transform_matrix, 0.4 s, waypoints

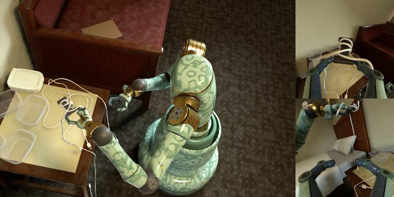R 384 123 234, 50 85 15, 86 -46 -22, 30, tips 0 -20 85, 0 20 85. L 508 249 377, 77 -54 -34, -57 -82 3, 32, tips 0 20 96, 0 -23 96. Camera 254 769 1447, 0 -51 -86, -98 -17 10
right matrix: 0.119 0.860 0.497 0.384 -0.240 -0.461 0.855 0.123 0.964 -0.220 0.152 0.234; gripper: 0.030; thumb: 0.000 -0.020 0.085; index: 0.000 0.020 0.085
left matrix: 0.296 -0.568 0.768 0.508 -0.166 -0.822 -0.545 0.249 0.941 0.034 -0.337 0.377; gripper: 0.032; thumb: 0.000 0.020 0.096; index: 0.000 -0.023 0.096

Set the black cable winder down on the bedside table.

right matrix: 0.118 0.860 0.496 0.384 -0.240 -0.460 0.855 0.124 0.964 -0.220 0.152 0.234; index: 0.000 0.021 0.084
left matrix: 0.311 -0.556 0.771 0.581 -0.181 -0.831 -0.526 0.240 0.933 0.024 -0.359 0.364; gripper: 0.017; thumb: 0.000 0.004 0.091; index: 0.000 0.001 0.088
